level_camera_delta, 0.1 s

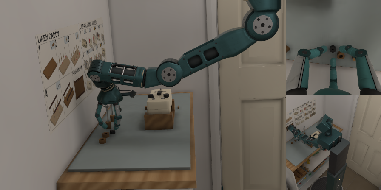R -160 476 1400, -2 100 -1, -44 -2 -90, 38, tips 0 -28 153, 23 14 152, -23 13 152. Base. Camera 527, -2 25 97, 100 8 0

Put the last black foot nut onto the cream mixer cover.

R499507501501503501499i500500500m500500500 B500500500
